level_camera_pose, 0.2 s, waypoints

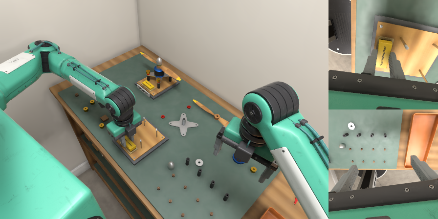R 192 501 276, 0 100 0, 80 0 -60, 110. L -127 704 478, 0 100 0, 73 0 68, 25. Base. Camera 769, 1 74 67, 100 -1 0
R548625319500600500580500440110 L468676370500600500573500568025 B500500500

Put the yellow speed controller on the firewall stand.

R548625319500600500579500439110 L468679370499600500574501567000
